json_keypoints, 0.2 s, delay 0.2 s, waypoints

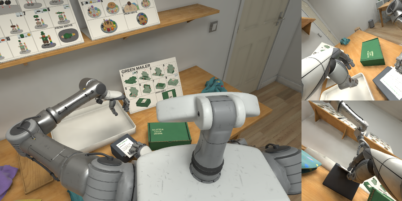R 478 191 898, 64 52 -56, 44 35 83, 5, tips 17 41 135, 25 63 135, 7 62 136, -11 61 131. L 649 246 1033, -3 -11 -99, -48 88 -9, 40, tips 14 -23 134, 25 -79 135, 7 -78 135, -11 -79 131. Base. Camera -211 137 1780, 78 -5 -62, -7 -100 -2
{"right": {"points": [401.1, 127.9, 965.3, 472.8, 186.1, 887.6, 483.9, 194.9, 908.5], "thumb": [16.9, 41.0, 134.7], "index": [24.9, 62.7, 135.4], "middle": [6.8, 62.0, 135.6], "ring": [-11.3, 61.4, 131.4]}, "left": {"points": [652.4, 259.9, 1152.3, 634.3, 272.3, 1030.6, 662.7, 220.1, 1035.7], "thumb": [14.0, -22.8, 134.3], "index": [25.3, -78.9, 135.3], "middle": [7.0, -78.3, 135.2], "ring": [-11.3, -78.8, 131.1]}, "base": [0.0, 0.0, 0.000]}

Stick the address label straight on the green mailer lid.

{"right": {"points": [401.2, 128.6, 965.3, 474.1, 187.1, 889.3, 482.9, 194.2, 905.8], "thumb": [17.9, 44.0, 134.7], "index": [24.9, 57.7, 135.4], "middle": [6.8, 62.8, 135.2], "ring": [-11.3, 56.4, 131.4]}, "left": {"points": [652.6, 259.6, 1152.7, 634.5, 272.1, 1031.0, 662.9, 219.8, 1036.1], "thumb": [13.6, -22.7, 134.3], "index": [25.3, -79.6, 135.0], "ring": [-11.3, -78.9, 131.1]}, "base": [0.1, 0.4, 0.000]}
